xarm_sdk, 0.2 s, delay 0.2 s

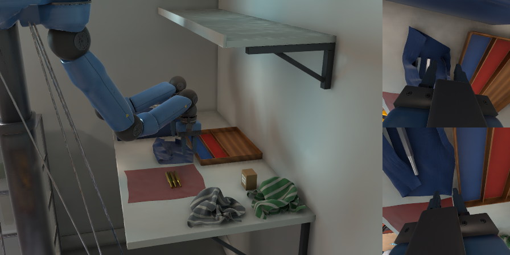R 502 65 46, 0 -1 -100, 100 -7 0, 32. L 510 243 58, 0 0 -100, 100 -8 0, 44. Base. Camera 71 -1374 709, 28 90 -35, 95 -30 -1
right.set_servo_cartesian([502.2, 64.8, 45.6, 179.8, 0.4, 85.7])
right.set_gripper_position(292)
left.set_servo_cartesian([510.5, 242.7, 58.1, 179.7, 0.0, 85.5])
left.set_gripper_position(396)
base.move(0.0, 0.0, 0.0)

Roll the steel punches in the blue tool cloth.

right.set_servo_cartesian([502.3, 64.0, 41.0, 180.4, 0.2, 83.8])
left.set_servo_cartesian([509.3, 240.5, 53.5, 179.7, 0.0, 87.8])
left.set_gripper_position(369)
base.move(0.1, 0.0, 0.0)
